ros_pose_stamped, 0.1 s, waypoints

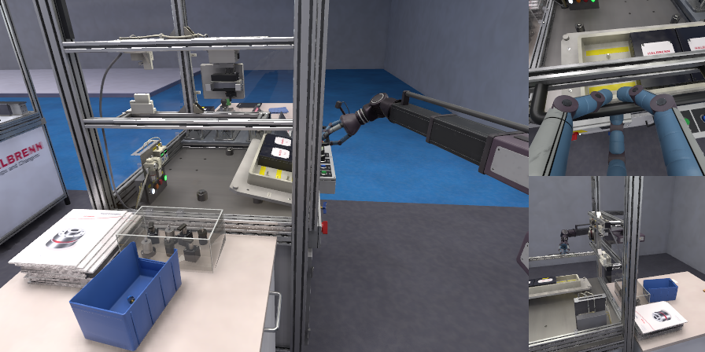R 530 -780 238, 81 -12 -58, -41 -82 -41, 12, tips 0 -15 146, 13 1 145, -12 7 145. Camera 608 503 669, 12 -90 -43, -99 -12 -3
pose: {position: {x: 0.5304, y: -0.7804, z: 0.2385}, orientation: {x: -0.839, y: 0.290, z: -0.452, w: 0.086}}
gripper: {position: 0.0119}
thumb: {thumb_x: 0.0000, thumb_y: -0.0150, thumb_z: 0.1463}
index: {index_x: 0.0132, index_y: 0.0012, index_z: 0.1453}
middle: {middle_x: -0.0120, middle_y: 0.0067, middle_z: 0.1453}

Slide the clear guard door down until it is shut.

pose: {position: {x: 0.5305, y: -0.7803, z: 0.2085}, orientation: {x: -0.836, y: 0.287, z: -0.459, w: 0.085}}
gripper: {position: 0.0087}
thumb: {thumb_x: 0.0000, thumb_y: -0.0121, thumb_z: 0.1452}
index: {index_x: 0.0098, index_y: 0.0053, index_z: 0.1452}
middle: {middle_x: -0.0109, middle_y: 0.0057, middle_z: 0.1445}
